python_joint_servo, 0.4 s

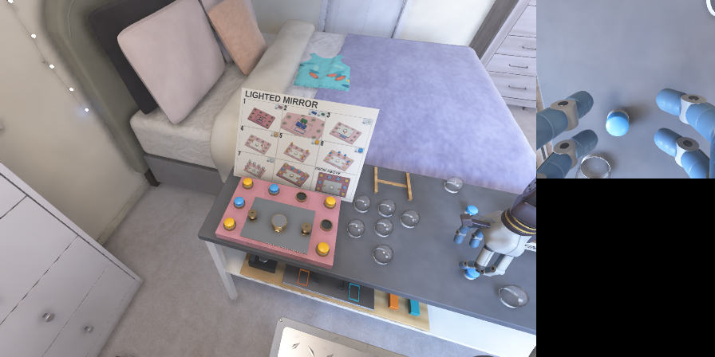R joints 28 39 126 2 15 -29, 627 -205 84, 0 1 -100, 100 -1 0, 50, tips 18 -33 146, 18 33 147, -18 32 146, -18 -33 146. Torso joints 485. Base. Camera 247 211 672, 62 18 -76, 28 -96 0
arm.servo_j([0.495, 0.685, 2.194, 0.029, 0.262, -0.514])
arm.gripper.move(0.050)
arm.move_thumb(0.018, -0.033, 0.146)
arm.move_index(0.018, 0.033, 0.147)
arm.move_middle(-0.018, 0.032, 0.146)
arm.move_ring(-0.018, -0.033, 0.146)
torso.move(0.485)
base.move(0.000, 0.000, 0.000)

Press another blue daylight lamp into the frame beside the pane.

arm.servo_j([0.621, 0.729, 2.134, 0.003, 0.276, -0.614])
arm.gripper.move(0.051)
arm.move_ring(-0.018, -0.032, 0.146)
